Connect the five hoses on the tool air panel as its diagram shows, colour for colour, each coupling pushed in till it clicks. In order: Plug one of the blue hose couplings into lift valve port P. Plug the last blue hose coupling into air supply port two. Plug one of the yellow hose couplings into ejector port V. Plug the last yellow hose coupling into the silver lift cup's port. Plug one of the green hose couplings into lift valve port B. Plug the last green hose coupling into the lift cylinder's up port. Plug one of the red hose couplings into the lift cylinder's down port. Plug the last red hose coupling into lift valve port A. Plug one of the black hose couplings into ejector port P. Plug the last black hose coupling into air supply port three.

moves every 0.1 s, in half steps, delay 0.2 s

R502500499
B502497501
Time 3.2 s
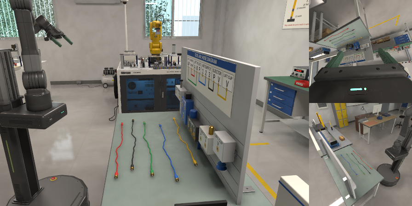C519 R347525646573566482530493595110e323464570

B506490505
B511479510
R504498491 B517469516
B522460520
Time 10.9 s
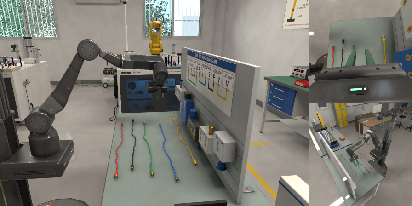C519 R505604565489580560599503514028e421524524

R517580485
R504558495
R499534498500502500500
R497516499
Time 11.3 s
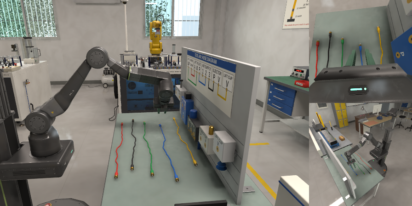C519 R513622559493577564599500510028e432533520

R497504499
hold
hold
hold
hold
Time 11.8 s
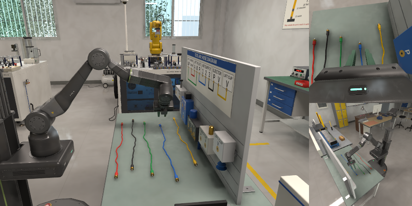C519 R513625559494577564600500509028e434535520

hold
R497498499
R496496500
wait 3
R496504509
R495510522
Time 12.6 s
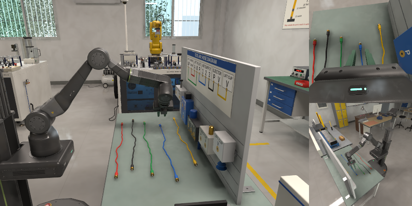C519 R513625559494577564600500509028e433535520

R490526541
R489542554499498498500
R490560549
R494568532
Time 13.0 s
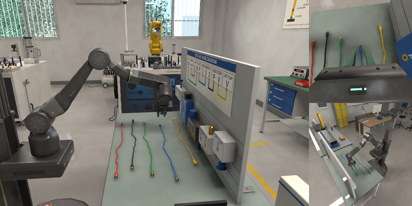C519 R512627562494577564600500509028e434536523

R497566514
R498554504500500500500
R497534499
R497516499
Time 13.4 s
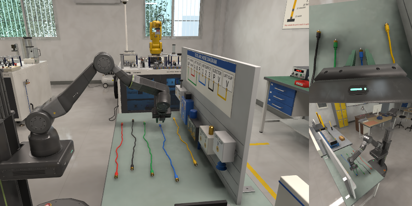C519 R511642572494577563599500510028e438541528

hold
hold
R499498498500500500472
hold
